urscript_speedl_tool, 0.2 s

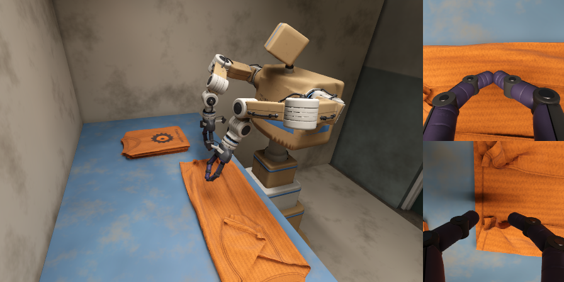R 3 556 984, -1 100 0, 35 0 -94, 32, tips 0 -25 146, 0 24 147. L 8 553 729, -47 87 -17, -34 1 94, 0, tips 0 7 145, 0 -7 146. Base. Camera 662, 2 47 88, 100 -4 0

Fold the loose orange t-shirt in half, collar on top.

speedl(in_tool([0.085, -0.011, 0.004, -0.02, -0.03, 0.00]), a=5) # right
rq_move(199) # right
set_thumb([0.000, 0.005, -0.003]) # right
set_index([0.000, -0.008, -0.003]) # right
speedl(in_tool([0.027, 0.124, 0.003, -0.05, -0.02, 0.12]), a=5) # left
rq_move(214) # left
set_thumb([0.000, 0.074, 0.007]) # left
set_index([0.000, -0.079, 0.009]) # left
set_base([0.000, 0.000, 0.00])
